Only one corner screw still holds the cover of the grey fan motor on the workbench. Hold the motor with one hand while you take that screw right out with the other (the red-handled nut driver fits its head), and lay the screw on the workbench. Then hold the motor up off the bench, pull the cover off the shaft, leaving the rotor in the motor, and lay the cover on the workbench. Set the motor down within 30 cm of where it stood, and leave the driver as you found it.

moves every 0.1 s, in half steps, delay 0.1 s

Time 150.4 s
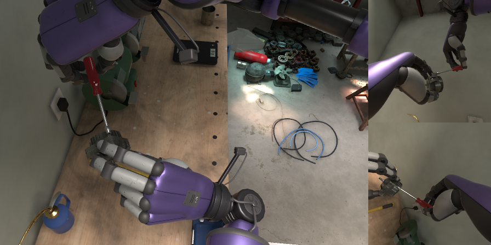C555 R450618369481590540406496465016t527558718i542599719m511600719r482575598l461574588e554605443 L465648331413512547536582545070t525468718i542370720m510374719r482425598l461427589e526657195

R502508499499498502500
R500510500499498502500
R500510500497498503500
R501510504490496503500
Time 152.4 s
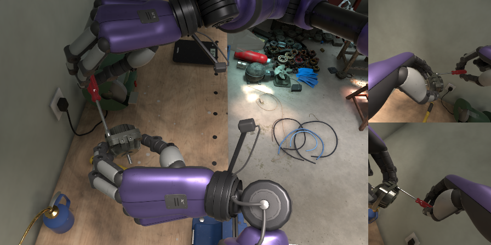C555 R449624370429570493440434456016t526558718i541599719m510600719r482575598l461574588e603637474 L472645334460548578589501545070t526468718i542369720m510374719r482425598l461427589e529664186

R509508504486492526500 L504480493522514457500t505450486e506508482
R507508504488492524500 L502482493520512459500e504510484
R505508505488494524500 L500484494519512462500e505508488
R505508505488494524500 L498486494519512462500e506508492
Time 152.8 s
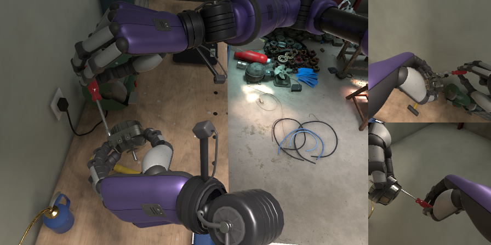C555 R450625370417553482457420459016t526558718i540599719m510600719r482575598l461574588e615648474 L474641333485545588588465533070t526468718i542369720m510374719r482425598l461427589e530665183

R505508505486494524500e510596458 L496484493520512458500e504504491
R503508503486494526500e506606445 L496484491521514455500e490478472
R503512503485494529500e503624425 L494486491523514453500e480454447
R502512501485494529500 L489486489524514450500e485466460
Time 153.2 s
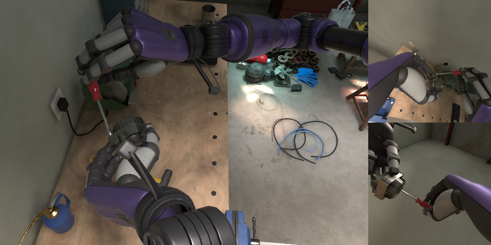C555 R450625371410533472478409464016t526558718i540599719m510600720r482575598l461574588e622669465 L474638333508531595572432516070t525468717i542369720m511374719r482425598l461427589e528661177

R501514502485494529500 L488486487524516448500e497492488
R499512504483494529500 L489488489524518448500e496490491
R499512504483494529500 L487490491524516448500e496492501
R499512504483494529500 L485492490524514450500e502508522
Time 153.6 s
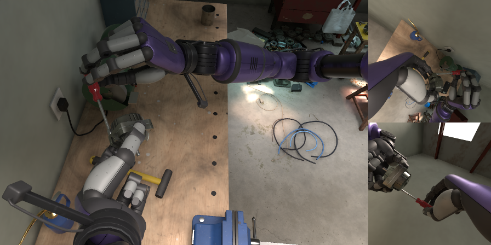C555 R450626371407512465498404471016t526558718i540599719m510600719r482575598l461574588e624688451 L473634331527510596543410498070t526467717i542369720m511373719r482425598l461427589e527660174

R496510501483494529500 L487496491524514450500
R496512501483492529500 L488500493525514448500
R496510501483492529500 L486502495525514448500
R494510502483492529500 L486504495525514448500
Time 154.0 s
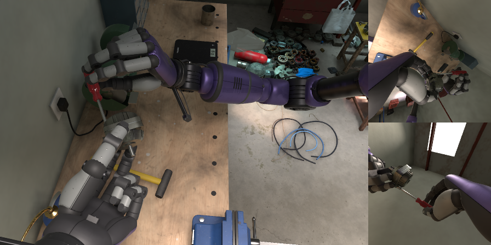C555 R451627372411482458526405484016t526558718i540599719m510600719r482575598l461574588e619706425 L470631328536477590497403476070t526467717i542369720m511373719r482425598l461427589e530665182

R493508498485492529500 L489502497526514450500
R493506498486490526500 L491506498524514450500
R495504497487492522500 L492506500522512457500
R495502497490494517500 L496504501518510466500
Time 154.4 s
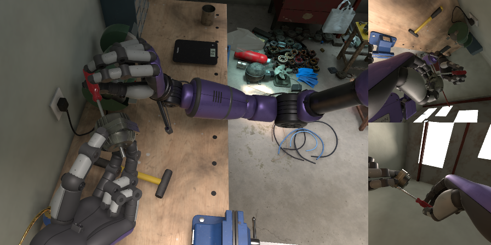C555 R450628372420459456547412496016t526558718i540599719m510600719r482575598l461574588e608709411 L466631327531449580459417463070t527467717i542369720m511373719r482425598l461427589e532669194

R497498497494496510500 L502502501509506481500
hold
hold
L506496500499498502500
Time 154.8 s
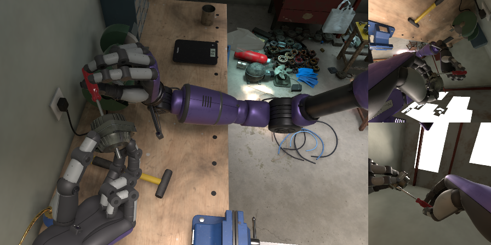C555 R450627371423454456552414499016t526558718i540599719m510600719r482575598l461574588e603709408 L465631326529443577450423461070t527467717i542369720m511374719r482425598l461427589e533670197

L504496501
hold
hold
R501494504499502498500
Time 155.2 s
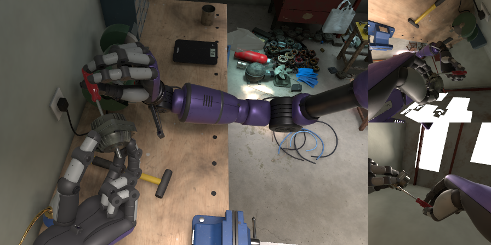C555 R450628371423455456551414499016t526558718i540599719m510600719r482575598l461574588e604709409 L465631327529443577451422461070t527467717i542369720m511374719r482425598l461427589e533670196

R500492508501502496500
R499492513502502493500
R499492513504504491500 L506496500499500502500
R501492510506506484500 L509492502492494519500t504451487
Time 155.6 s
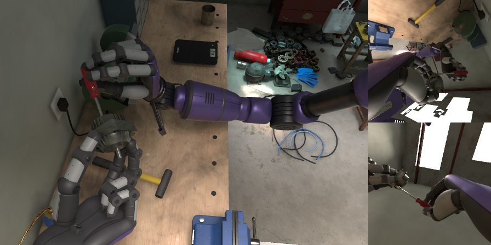C555 R448627374420460456546411497016t526558718i540599719m510600719r482575598l461574588e606708412 L466631327529444578452422461070t527467717i542369720m511373719r482425598l461427589e533670196

R505490503510508477500 L513488501485488537500
R510488499513510472500 L519484501478484549500
R512484499514510467500 L521486503473484555500
R508486500516510467500 L520490505472482557500
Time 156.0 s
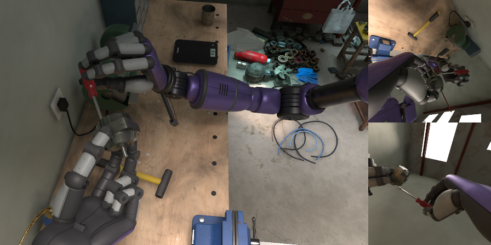C555 R448627374412478458529405488016t526558718i540599719m510600719r482575598l461574588e614707421 L469631328535462586479408468070t526467718i542369720m511373719r482425598l461427589e532669189

R506484500516512467500 L518492506474482557500
R508486498516512467500 L520494505474484557500
R509482496517510469500 L520496505474484557500
R507482496515510471500 L519496508475484554500
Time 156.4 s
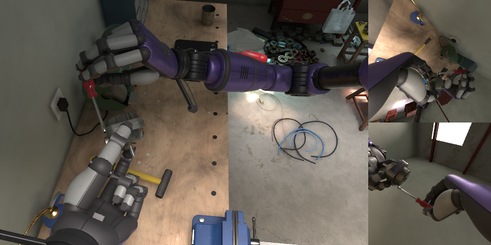C555 R447626373407508464501403475016t526558718i540599719m510600719r482575598l461574588e622696441 L472633330532495595524404487070t526467717i542369720m511373719r482425598l461427589e529663177

R504482499515508471500 L519502508476486552500
R504484499515508471500 L517502508478486549500
R504484499513508472500e459372579 L514504507477486547500e485470491
R503486497513506472500e454382560 L515504509479488545500e487472499
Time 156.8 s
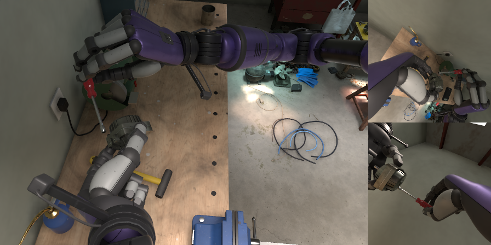C555 R447625373409533474477409466016t526558718i540599719m510600719r482575598l461574588e621674462 L473636331516522596560421508070t525467717i542369720m511373719r482425598l461427589e526657171

R503486497514506474500e450392544 L514506507480488542500e489478507
R501486498514504474500e448404530 L510506508482488542500
R501486498514504474500e443418517 L510508508482488540500
R498482494514502476500e437434504 L510508508481490538500
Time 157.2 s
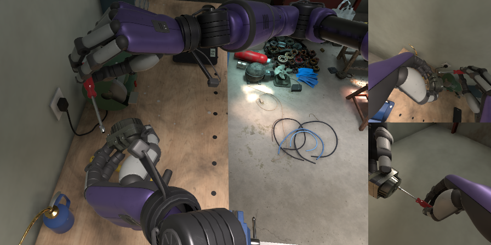C555 R447624373418555484454421459016t526558718i540599719m510600719r482575598l461574588e613648474 L474639332493540591583452527070t525467717i542369720m510373719r482425598l461427589e523650171

R498482494514500476500e431452491 L508510506481490538500
R496482491514500476500e421472475 L506510507482488542500
R497482488516502475500e410478466 L506512507481486544500
R498480486520506474500e403472462 L506514507479486547500
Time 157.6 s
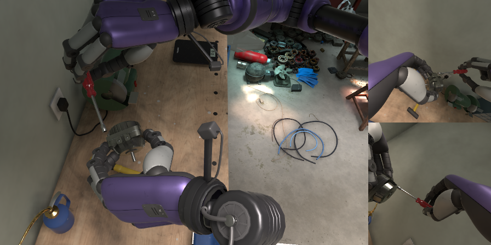C555 R446623372430572493439437452016t526558718i540599719m510600719r482575598l461574588e600639472 L473642333471547583590486540070t525467717i542369720m510373719r482425598l461427589e522648176

R498476486520508474500 L503516505477484547500
R500476485522510474500 L500514506476484550500e495492536
R501478487524512473500 L497516505476484552500e495490536
R501478487524516473500 L495516505475484554500e496490538
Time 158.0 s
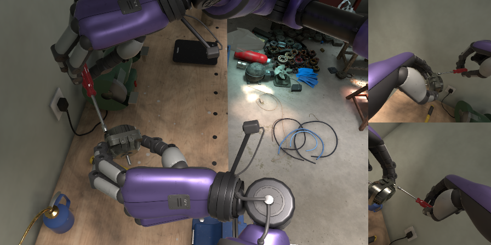C555 R446621371447584511425459449016t526558718i540599719m510600719r482575598l461574588e580628464 L471645333443543570582528549070t525468717i542369720m510373719r482425598l461427589e520646185

R503480487524518473500m499481490 L494518502475482554500e496492540
R505482486524520473500 L492512500476482556500e505514536
R508484490522522474500 L489514499475484554500e523556525
R508486492519522476500 L489512499478486549500e534580512
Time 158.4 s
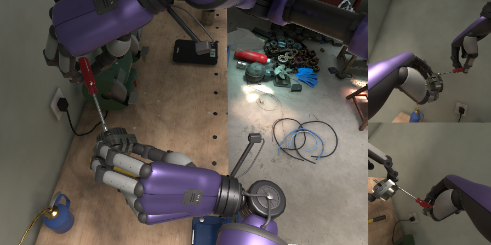C555 R447619370466589529413482455016t526558718i540599719m510600719r482575598l461574588e566618453 L468647332422528556559564550070t525468717i542369720m510374719r482425598l461427589e520645192

R507490494515520479500 L493508498484488541500e532570504
R505492497511514487500 L498504499491492527500e519540501
L502500499497498513500
hold
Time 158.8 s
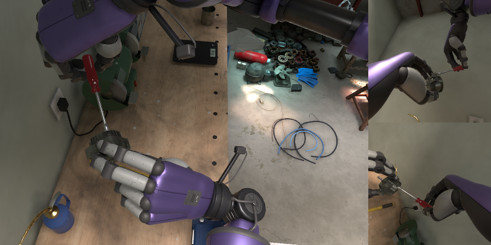C555 R449617370483590541406498465016t526558718i540599719m510600719r482575598l461574588e554608442 L465648331412512546535582545070t525468717i542369720m510374719r482425598l461427589e526657195

L504496501501502498500
R504498499 L502496499
hold
hold
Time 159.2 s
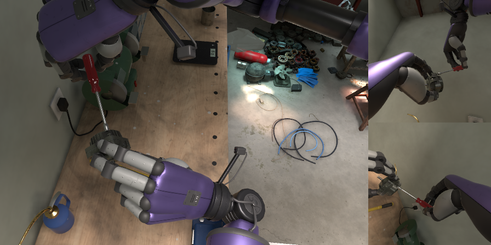C555 R449618370482590541406497465016t526558718i540599719m510600719r482575598l461574588e553608441 L465648331413513547536582545070t525468717i542369720m510374719r482425598l461427589e526658195

hold
R506496498
L504494499
hold
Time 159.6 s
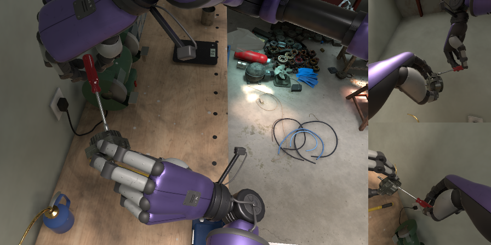C555 R449617370482590541406497465016t526558718i540599719m510600719r482575598l461574588e553608442 L465648331413512547536582545070t525468717i542369720m510374719r482425598l461427589e526658195

L504494499501500502500
hold
R505496497
R506498492
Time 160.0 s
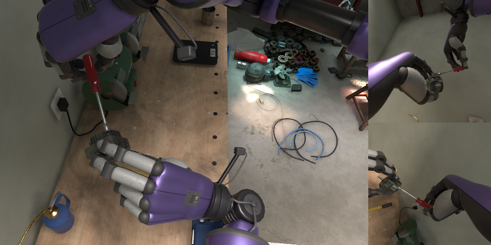C555 R449618370482590541406497465016t526558718i540599719m510600719r482575598l461574588e553608442 L465648331413512547536582545070t525468717i542369720m510374719r482425598l461427589e526658194

R507498488499498498500 L502496501502500501500
R507500488498498501500t506546482
R508500492499498502500
R507504496499498504500 L504496499
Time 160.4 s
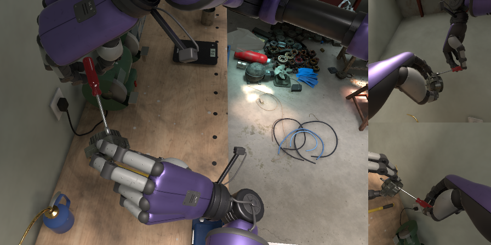C555 R449618368481590540407497464015t526558718i540599719m510600719r482575598l461574588e553608441 L464648331413511547535582546070t525468717i542369720m510374719r482425598l461427589e526658195

R504506499497498505500 Lt507450487
R502510499497498503500
R500510500497496503500
R501510504492494502500
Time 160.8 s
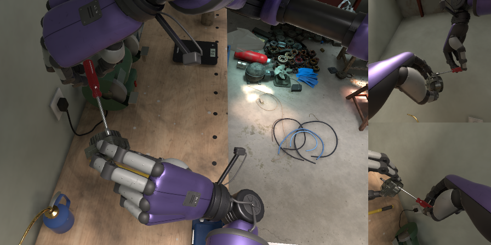C555 R449620368478590538408493462016t526558718i540599719m510600719r482575598l461574588e555612443 L465648331413512548536582546070t525468718i542369720m510374719r482425598l461427589e526658195

R500508508484494500500
R499514511479492499500
R497518511479492499500
R498514509482494503500
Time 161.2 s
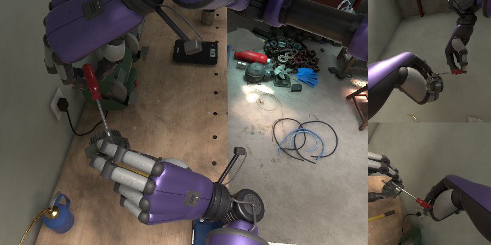C555 R448624369477594524410489458016t526558718i540599719m510600719r482575598l461574588e561617449 L465648331413512547536582545070t525468718i542369720m510374719r482425598l461427589e526658195

R503506503488494509500 L504496499502500499500
R509500502491496515500 L508492500506504490500
R511498501492496517500 L513490501511508479500
R511498503490494523500 L515486502517510462500e504508482
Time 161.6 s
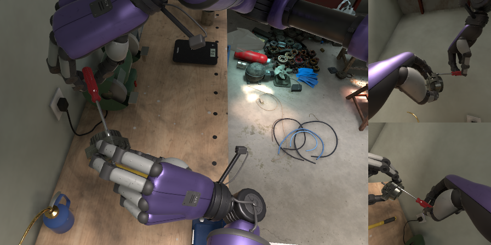C555 R448625369468593516413477456016t526558718i540599719m510600719r482575598l461574588e568623455 L465648331415517551544577547070t525468718i542369720m510374719r482425598l461427589e527659193

R512502505487492528500 L515486502522514451500e505510480
R514504507485490531500 L517482502524516448500e506512476
R514502507485490531500 L516480500524516448500e506514476
R512504505485490531500 L514480496524514450500e506512478
